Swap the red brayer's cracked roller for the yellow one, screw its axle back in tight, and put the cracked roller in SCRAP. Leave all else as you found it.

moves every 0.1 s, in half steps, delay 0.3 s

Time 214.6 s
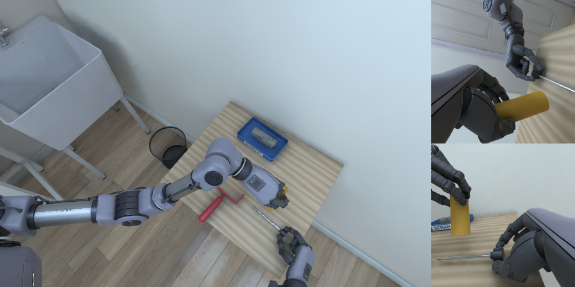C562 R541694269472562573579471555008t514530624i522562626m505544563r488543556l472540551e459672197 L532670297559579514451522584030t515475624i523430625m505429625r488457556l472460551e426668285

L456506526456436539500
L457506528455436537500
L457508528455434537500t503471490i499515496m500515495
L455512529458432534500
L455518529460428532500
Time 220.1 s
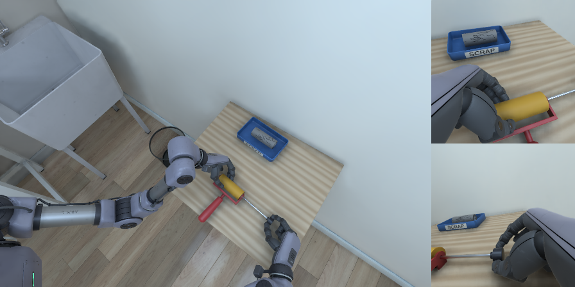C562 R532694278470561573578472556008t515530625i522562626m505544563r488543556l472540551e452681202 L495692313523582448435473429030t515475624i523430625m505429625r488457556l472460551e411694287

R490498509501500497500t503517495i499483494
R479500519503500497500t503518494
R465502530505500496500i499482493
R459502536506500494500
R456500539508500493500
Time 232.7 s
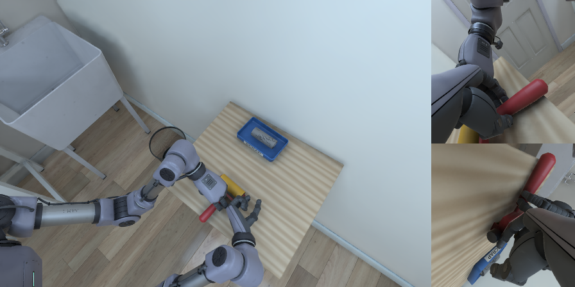C562 R517687295559524577421534550014t515524625i522564625m505543574r489540566l473538559e438687218 L487695295517598486429522567016t514467623i522435625m505436625r488457556l472460550e406699288

R536530535
R529534539i500503500
R512528526
hold
R496520501
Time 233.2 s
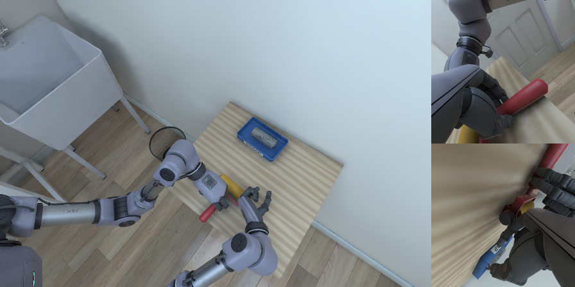C562 R527688304559526577420533550016t515524625i522568626m505543574r489540566l473538559e448668219 L487695295517598486429522567016t515467623i522435625m505436625r488457556l472460550e406700288

hold
hold
R496506501503506503500i500501500
R494494500505512515500
R489476499507524536500
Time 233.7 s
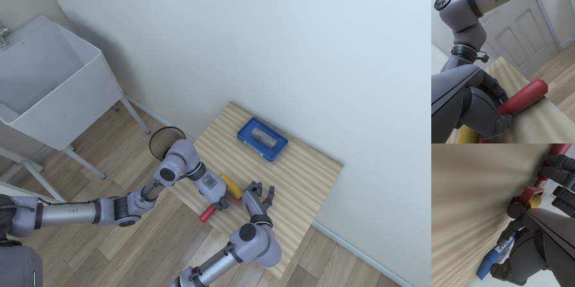C562 R529689306558528576420533549017t515524625i523570626m505543574r489540566l473538559e450664219 L487695295517598486429522567016t515467623i522435625m505436625r488457556l472460550e406700288

R490464495509534556500i500499500
R488468489510542572500i500498500
R484480484510544585500
R482490483512544591500
R484494482514544590500
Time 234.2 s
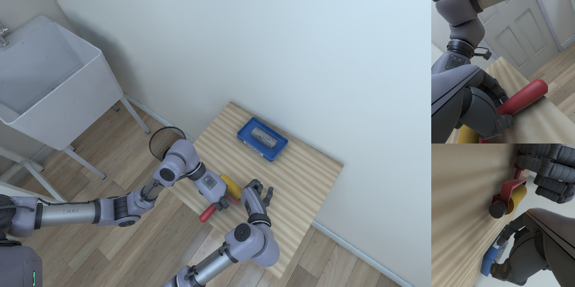C562 R527686306561541568423510563017t515524625i523571626m505543574r489540566l473538559e448668220 L487695295517598486429522567016t514467623i522435625m505436625r488457556l472460550e406700289

R483502480516544591500
R485506480518542591500
R485510478518540591500
R485514478520540590500
R486520477523538591500
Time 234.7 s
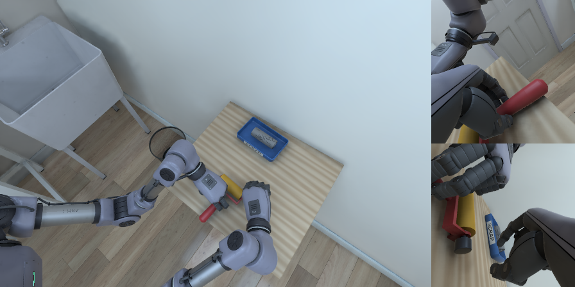C562 R522684301533577555477450584016t515524625i522569626m505543574r489540566l473538559e444677219 L487695295517598486429522567016t514467623i522435625m505436625r488457556l472460550e406700288

R485526478524536589500
R484532482522534583500
R484538490522530575500
R483536499517520555500t503496501
R480534509511512536500t504496502i500498500
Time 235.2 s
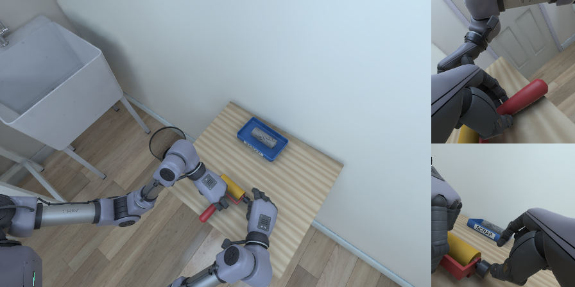C562 R517688295489573567551446567015t514526624i522569626m505543574r489540566l473538559e439688215 L487695295517598486429522567016t514467623i522435625m505436625r488457556l472460550e406700289

R480524510505504517500t503497502i499494500
Rt502496503i499491500
R488512508t502495503i499494500
Rt502495503i500494500
Ri500497499
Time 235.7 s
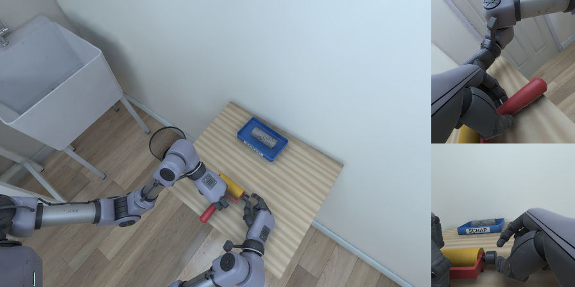C562 R516693295476559577575461553002t513538621i522567626m505543574r489540566l473538559e436693213 L487695295516598486429521567016t516467623i522435625m505437624r488457556l472460550e406700289

Rt503505499i499486495m500501499r500500499l500500499
Rt502500500i499492497m500500498r500501498l500500498
Rt502501500i499492498m500500497r500500497
R489506506497498503500t502502499i499491497m500500497r500500497l500500498
R489506506489498512500t503503499m500500497r500500497l500500498
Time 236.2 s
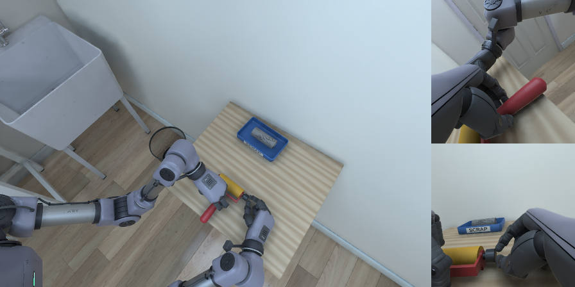C562 R515694295476559577576462553000t513541622i521557625m505543573r489540565l473538559e436693213 L487695295516598486428521567016t516467623i522435625m505437624r488457556l472460550e406700289

R490506507479498519500t503504499i499490496m500500497l500500498
R490506507474498523500t502504499i499489496m500500497r500501498l500500498
R489508506474498523500t502504499i499488495m500500497r500501498l500500498
R489508506472498524500t502504499i499488495r500501497l500501498
R489510506472496524500t501500500i499491497m500501498l500501498
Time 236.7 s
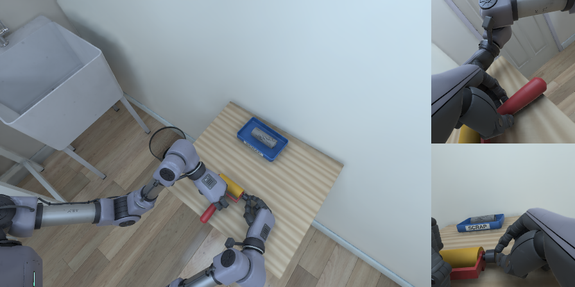C562 R516693295470563572579474556000t514543621i521556625m505543568r489540561l473538556e438688216 L487695295516598486429521567016t516467623i522435625m505437624r488457556l472460550e406700289

R489512506472496525500t501496502i500496499r500501498
R489514504474498523500m500501500r500501500
R486512502481498514500t501496501i500495498m500500501r500500501
R486512502t501497501i500494498m500500499r500499500
Rt501496501i500495498r500500499
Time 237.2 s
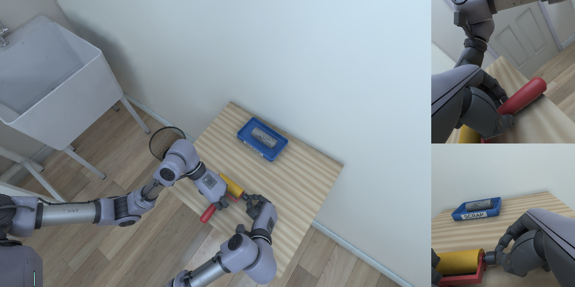C562 R516693296456569557581504558000t515545621i521555625m505544565r488542558l473539553e445674219 L487695295516598486429521567016t516467623i522435625m505437624r488457556l472460550e406700289

hold
R485510500497496503500l500501499
R486510502488496510500t501497501i500494497
R489510504482498516500t501499501i499491497m500500499r500501499
Rt501500500i499490496l500500499
